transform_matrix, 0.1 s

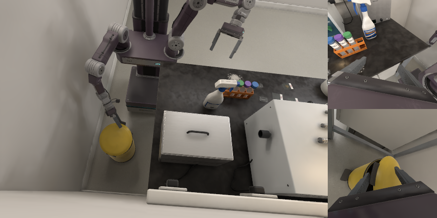R 510 -162 440, 55 49 -67, 66 24 71, 83. L 231 434 1003, 67 -30 -68, -57 -79 -22, 110. Camera 968 101 1716, -44 4 -90, -7 99 8
right matrix: -0.513 0.659 0.550 0.510 0.837 0.241 0.492 -0.162 0.192 0.713 -0.675 0.440; gripper: 0.083
left matrix: 0.477 -0.569 0.670 0.231 -0.532 -0.793 -0.296 0.434 0.700 -0.216 -0.681 1.003; gripper: 0.110

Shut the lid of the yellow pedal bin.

right matrix: -0.617 0.597 0.513 0.499 0.779 0.366 0.509 -0.157 0.116 0.713 -0.691 0.408
left matrix: 0.477 -0.569 0.670 0.232 -0.532 -0.793 -0.295 0.434 0.700 -0.216 -0.681 1.003
